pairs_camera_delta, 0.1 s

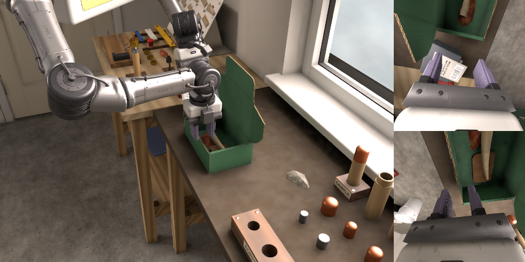R 16 2 1084, 1 82 58, 94 -21 28, 36. L -4 -169 1226, 18 92 34, -93 28 -25, 65. Base. Camera 738, -1 -82 -58

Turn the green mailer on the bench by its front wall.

R: position x=+0 y=+16 z=+12 rotation rx=+0.0 ry=-0.1 rz=+0.1 | L: position x=+0 y=+0 z=+0 | base forward=+0 left=+0 turn_left=+0.0
